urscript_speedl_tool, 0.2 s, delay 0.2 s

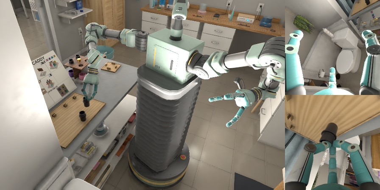R -292 789 928, -15 83 -54, 96 0 -27, 2, tips 0 -9 146, 7 5 146, -7 5 146. L 383 577 651, -93 21 -31, -25 29 93, 142, tips 0 82 147, 71 -41 147, -71 -41 147. Base. Camera 897, 3 63 78, 100 -5 0

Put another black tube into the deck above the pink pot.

speedl(in_tool([0.076, -0.138, -0.165, 0.27, 0.06, 0.44]), a=5) # right
rq_move(255) # right
set_thumb([0.000, 0.005, -0.005]) # right
set_index([-0.003, -0.005, -0.004]) # right
set_middle([0.002, -0.006, -0.004]) # right
speedl(in_tool([0.002, 0.002, 0.000, 0.00, 0.00, 0.00]), a=5) # left
rq_move(0) # left
set_thumb([0.000, 0.000, 0.000]) # left
set_index([0.000, 0.000, 0.000]) # left
set_middle([0.000, 0.000, 0.000]) # left
set_base([0.000, 0.000, 0.00])
